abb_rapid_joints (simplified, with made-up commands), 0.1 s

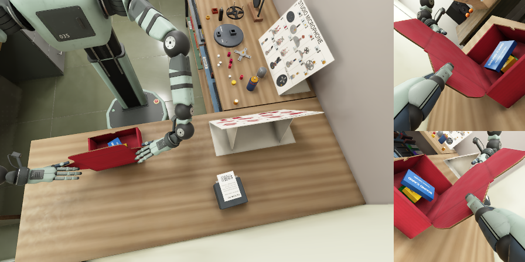R joints 92 30 35 52 -18 -54 -92, 592 -192 936, 2 20 -98, 13 97 20, 23, tips 46 87 62, 22 119 83, 4 127 88, -15 122 82. L joints 90 34 49 57 5 -52 -110, 588 193 934, 4 -21 -98, -14 97 -22, 25, tips 46 -87 63, 23 -121 81, 4 -129 86, -15 -122 82. Torso joints 827. Base. Camera 845 293 1754, -35 10 -93, 25 97 2
T_ROB_R: MoveAbsJ [91.9,29.8,35.1,52.5,-17.7,-54.1,-92.4], v10, fine, tool0;
T_ROB_R: g_MoveTo 22.9;
T_ROB_R: Set_thumb [46.4,87.5,62.4];
T_ROB_R: Set_index [22.0,119.1,83.4];
T_ROB_R: Set_middle [3.6,126.8,88.5];
T_ROB_R: Set_ring [-14.9,122.3,81.6];
T_ROB_L: MoveAbsJ [90.2,34.4,49.5,56.8,4.5,-52.5,-110.4], v10, fine, tool0;
T_ROB_L: g_MoveTo 25.2;
T_ROB_L: Set_thumb [46.2,-87.1,62.8];
T_ROB_L: Set_index [22.6,-120.9,81.1];
T_ROB_L: Set_middle [3.7,-128.7,85.7];
T_ROB_L: Set_ring [-14.7,-121.7,81.6];
Set_torso [826.8];
Set_base [0.0,0.0,0.0];

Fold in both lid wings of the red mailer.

T_ROB_R: MoveAbsJ [91.5,28.4,35.3,52.9,-17.5,-52.3,-92.0], v150, fine, tool0;
T_ROB_R: g_MoveTo 23.6;
T_ROB_R: Set_thumb [46.8,87.0,62.4];
T_ROB_R: Set_index [22.3,120.6,81.1];
T_ROB_R: Set_middle [3.6,129.1,85.0];
T_ROB_R: Set_ring [-14.9,123.4,80.7];
T_ROB_L: MoveAbsJ [89.6,33.1,49.9,57.1,4.2,-50.7,-109.6], v150, fine, tool0;
T_ROB_L: Set_thumb [47.2,-86.3,63.3];
T_ROB_L: Set_index [22.7,-120.9,81.2];
T_ROB_L: Set_middle [3.8,-128.7,85.6];
T_ROB_L: Set_ring [-15.3,-121.5,81.7];
